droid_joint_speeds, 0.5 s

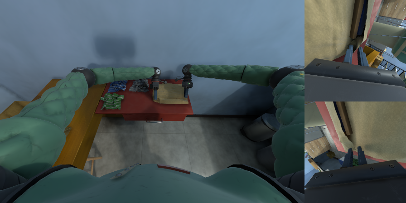R joints 80 45 -104 89 109 -95 -46, 698 -282 787, -61 1 -79, 79 -1 -61, 15. L joints 74 18 -98 78 120 -100 -31, 676 -29 789, -77 1 -64, -64 1 77, 16. Torso joints 681. Base. Head 0 52. Camera 142 -3 1432, 61 0 -79, 0 -100 0

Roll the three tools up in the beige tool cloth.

[0.03, -0.02, 0.02, -0.04, 0.01, -0.03, -0.02, 0.80, 0.05, -0.03, -0.01, -0.07, 0.01, -0.03, -0.03, 0.79, 0.001, 0.000, 0.000, 0.000, 0.00, 0.00]
